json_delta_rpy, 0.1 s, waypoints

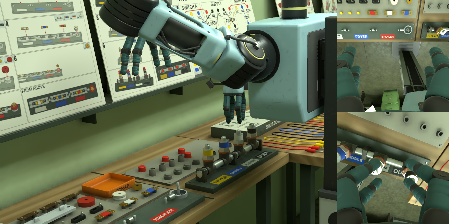R 386 -269 144, -2 2 -100, 34 -94 -3, 38, tips 19 -27 131, 19 28 131, -19 27 131, -19 -27 131. L 359 201 389, 0 0 -100, 0 -100 0, 112, tips 19 66 131, 19 -66 131, -19 -66 131, -19 66 131. Base. Camera -544 1279 597, 60 -77 -23, -79 -60 -5

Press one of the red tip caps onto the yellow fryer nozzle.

{"right": {"position": {"x": 54.0, "y": 55.9, "z": -0.8}, "rotation": {"roll": -2.4, "pitch": -3.7, "yaw": 44.6}, "thumb": {"thumb_x": -0.8, "thumb_y": -0.7, "thumb_z": 0.2}, "index": {"index_x": 0.0, "index_y": 1.0, "index_z": 0.0}, "middle": {"middle_x": 0.0, "middle_y": 0.0, "middle_z": -0.7}, "ring": {"ring_x": 0.0, "ring_y": 0.1, "ring_z": 0.1}}, "left": {"position": {"x": 0.3, "y": 0.5, "z": -0.2}, "rotation": {"roll": -0.1, "pitch": 0.0, "yaw": 0.0}}}
